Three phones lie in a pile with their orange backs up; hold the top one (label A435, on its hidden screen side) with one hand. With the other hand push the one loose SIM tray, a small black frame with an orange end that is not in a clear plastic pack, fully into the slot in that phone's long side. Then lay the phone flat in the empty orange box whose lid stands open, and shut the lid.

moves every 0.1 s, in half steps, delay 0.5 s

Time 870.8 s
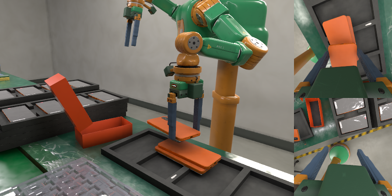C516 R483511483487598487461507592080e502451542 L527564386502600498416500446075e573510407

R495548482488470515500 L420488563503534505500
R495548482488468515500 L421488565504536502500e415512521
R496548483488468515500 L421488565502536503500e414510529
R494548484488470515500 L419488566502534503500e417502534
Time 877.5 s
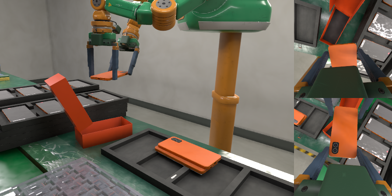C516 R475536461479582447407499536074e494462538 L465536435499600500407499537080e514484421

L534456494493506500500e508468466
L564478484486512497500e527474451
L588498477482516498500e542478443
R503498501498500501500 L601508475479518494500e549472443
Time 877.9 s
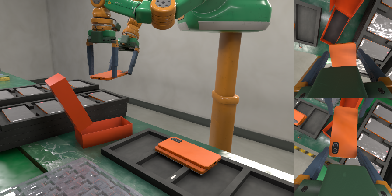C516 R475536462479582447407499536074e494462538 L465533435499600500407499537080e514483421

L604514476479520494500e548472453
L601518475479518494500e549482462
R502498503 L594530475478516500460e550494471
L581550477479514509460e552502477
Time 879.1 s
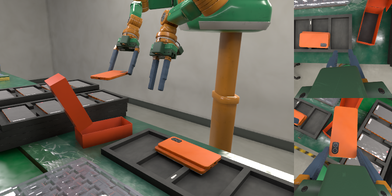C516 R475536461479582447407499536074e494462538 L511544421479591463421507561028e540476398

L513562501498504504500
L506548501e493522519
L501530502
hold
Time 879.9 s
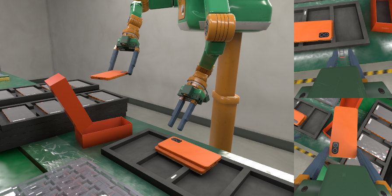C516 R475536461478582447407499536074e494462538 L526574417455576454428500570028e551494407

hold
hold
hold
L506508501500498500500
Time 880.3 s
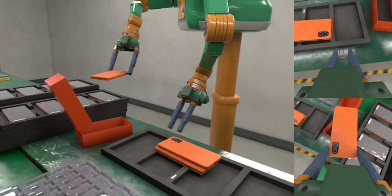C516 R475536461478582447407499536074e494462538 L526574417455577454428500570028e550494408

L507518500500496500500
L507520500
L506520498500498500500
L504518499500498500500
L503514501
L502508503
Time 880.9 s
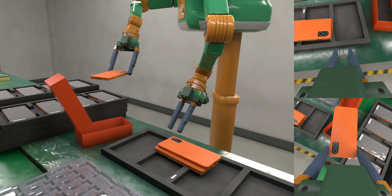C516 R475536461478582447407499536074e494462538 L526575417456577454428500569028e550495408

hold
L502502503500500500482
hold
hold
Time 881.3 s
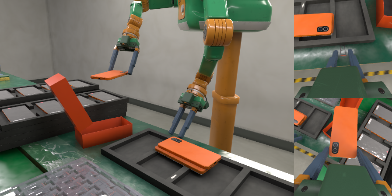C516 R475536461478582447407499536074e494462538 L527580416456577453427500568028e551497410

L499502503
L499502503502500499493
hold
hold
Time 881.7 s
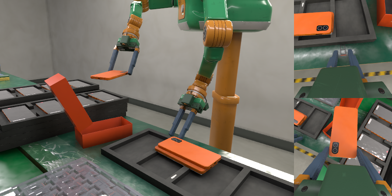C516 R475536461478582447407499536074e494462538 L527581416457576452426501568017e551498411

R501500502 L502490503
L503476505501502502500
R501502504498502501500 L504458507499512503500
R502504506498504501500 L504446509498522501500
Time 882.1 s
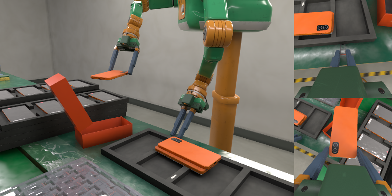C516 R475536462478582447407499536074e494462538 L527581416457576452426501568016e551498411

R501506509497504499500 L503438512498530501500
R501508509497504499500 L499438513499534503500
R498512508500506500500 L487450521502536503500
R498514508500506500500 L474462529504536502500
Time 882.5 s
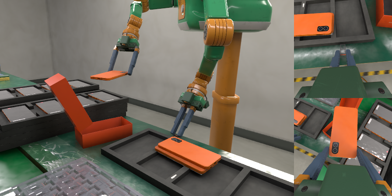C516 R475536461479582447407499536074e494462538 L527578417457577453427500568016e551496410

R498514511498506501500 L463472534507536500500
R497514514498508501500 L459478539512536499500
R497516514500508500500 L458480542512536499500
R499518513500508500500 L458480542512536499500
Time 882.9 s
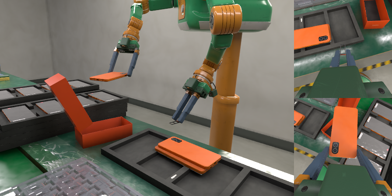C516 R475538463477581446408500539074e494464539 L528566419448577464442499582016e553487402

R498518511500508500500 L460482541512536499500
R498516511498508501500 L460482541509536499500
R498516511498508501500 L459484539506534501500
R499516513500508500500 L459486539502534503500
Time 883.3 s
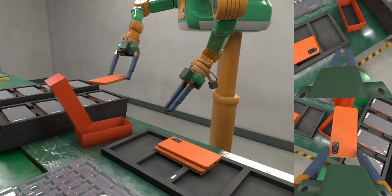C516 R474542464474581448410500544074e495468540 L520559426441579484466494594016e552479398

R499514513500506500500 L460488537497534507500
R499512510498506501500 L458492535492534510500
R501512509497506499500 L460494537491534511500e472508504
R498510508 L461492536491534511500
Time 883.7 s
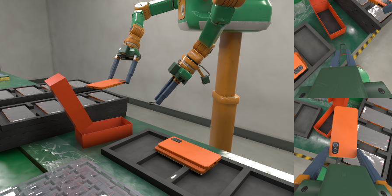C516 R473546467471582450413500550074e496472541 L510555435441580507493486599016e551472395

R498508508500504500500 L461492536489534509500
R502506506 L461494536491532508500
R502502503498502501500 L463492534494530509500
R502500503498502501500 L468490528494524509500
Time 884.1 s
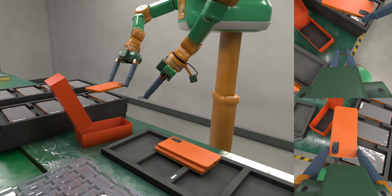C516 R472549469469582451416500554074e497475542 L500553443441578522519487597016e549472395

R502500503 L477490520496514505500
L487490513
L496494508
L501498504498500501500
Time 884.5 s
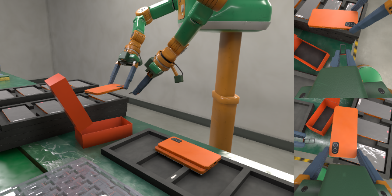C516 R472552470468582452418501557074e497477542 L492552450443576531542495591016e542473397

hold
hold
hold
L501500504
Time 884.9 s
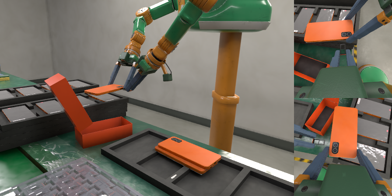C516 R472552470467582453418500557074e498477543 L485550455445575537555500583016e537473398

L497502507
L496502508499500498500
L497500509
L498500508
hold
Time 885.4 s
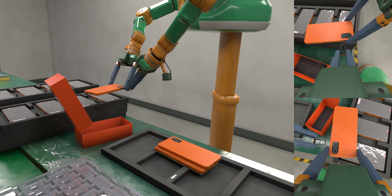C516 R472552470467582452418500557074e498477543 L485550455444575536555501583016e537474398

hold
hold
hold
L499498503
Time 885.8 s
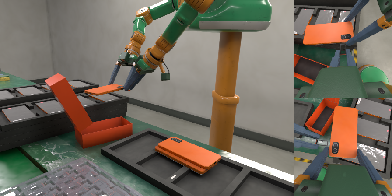C516 R472552470467582453418500557074e498477543 L484550457445575536555500583016e535474399

L498498504
L499500506
L499500506
L501498504
L501496502
L501498502
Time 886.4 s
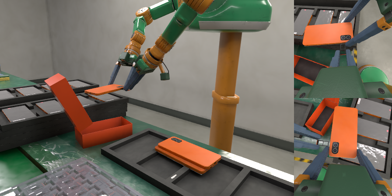C516 R472552470467582452418500557074e498477543 L483550457445575536555501583016e535474399

L501500502
L501502502
L502502503
L503500505
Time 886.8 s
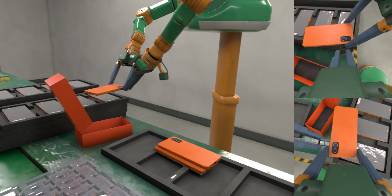C516 R472552470467582452418500557074e498477543 L483550458445575536555501583016e534475400

L503498505
L502496503
L501496502
L498498501
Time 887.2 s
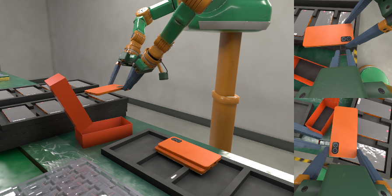C516 R472552470467582452418500557074e498477543 L482550457445575536555500583016e534475400

L498500504
hold
hold
hold
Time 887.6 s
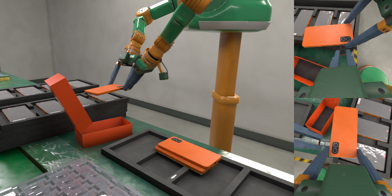C516 R472552470467582452418501557074e498477543 L483550458445575536555501583016e534475400

L503500501
L503502501
hold
L500498500
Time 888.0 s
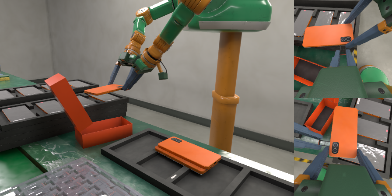C516 R471552470467582453418500558074e498477543 L482550458445575536555500583016e533475400

L501496502500500500500
L502496503
L503498505
L503500505
L502502503
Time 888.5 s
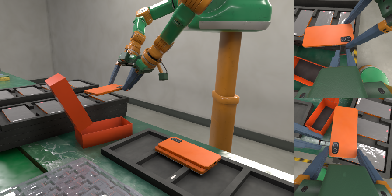C516 R472552470467582453418500558074e498477542 L482550458445575536555500583016e534475400

hold
L499500503
hold
L501498504
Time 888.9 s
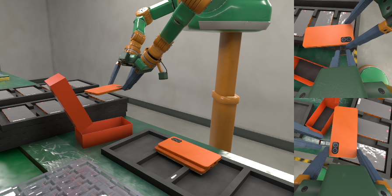C516 R472552470467582452418501557074e498477543 L482550458445575536555500583016e534475400

hold
hold
hold
L501500504
